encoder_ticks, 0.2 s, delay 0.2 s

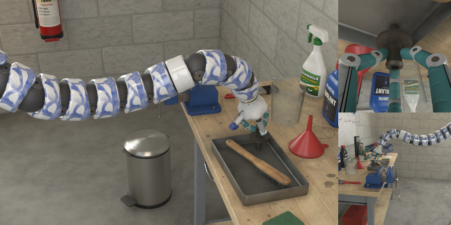R joints 28 18 -20 13 -10 -29 -91, 967 -126 987, 38 24 -90, -7 97 23, 21, tips 0 -19 145, 17 9 145, -15 8 145. Torso joints 702. Camera 440 -1410 1844, 15 85 -50, 98 -19 -2
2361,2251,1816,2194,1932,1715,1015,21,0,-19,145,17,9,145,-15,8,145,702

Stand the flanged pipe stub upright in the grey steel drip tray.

2361,2253,1817,2190,1934,1717,1018,28,0,-24,146,21,11,146,-19,11,145,702
